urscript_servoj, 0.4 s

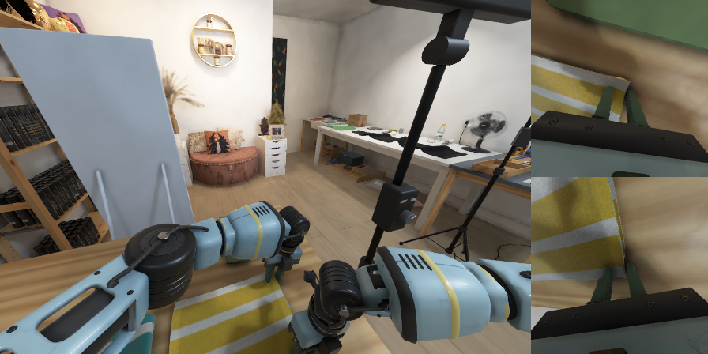R joints 115 30 -107 113 -92 62 56, 404 -59 297, -10 22 -97, 43 -87 -25, 25. L joints 112 -5 -103 48 -90 90 78, 576 20 297, -10 23 -97, 41 -88 -25, 24. Torso joints 386. Base. Head 6 26. Camera 213 8 820, 90 9 -44, 10 -100 0
servoj([2.0068, 0.5256, -1.8681, 1.9679, -1.6119, 1.0797, 0.9687]) # right
rq_move(196) # right
servoj([1.9467, -0.0853, -1.7951, 0.8342, -1.5750, 1.5778, 1.3691]) # left
rq_move(200) # left
set_torso([0.386])
set_base([0.000, 0.000, 0.0000])
set_head([0.0992, 0.4514])

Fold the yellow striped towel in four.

servoj([2.0030, 0.4984, -1.8731, 1.9625, -1.6216, 1.0815, 0.9942]) # right
rq_move(219) # right
servoj([1.9449, -0.0443, -1.7959, 0.8942, -1.5790, 1.5625, 1.3886]) # left
rq_move(223) # left
set_head([0.1006, 0.4517])
